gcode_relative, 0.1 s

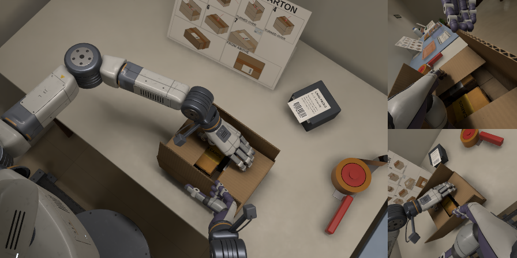R 434 -158 257, 2 95 -31, 60 -26 -75, 96, tips 15 -12 123, 22 103 125, 3 104 126, -13 107 122, -28 104 102. L 566 -92 102, 0 0 -100, -21 98 0, 96, tips 15 36 106, 21 -129 106, 4 -131 109, -13 -131 104, -30 -123 86. Base. Camera 273 -303 1317, 22 25 -94, 76 -65 0

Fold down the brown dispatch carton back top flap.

T1 G91 G1 X7.6 Y1.4 Z-7.4 A0.9 B-3.5 C0.0 S96.0
T1 M100 (index) -0.3 1.2 -1.3
T1 M100 (middle) 0.2 1.1 -0.5
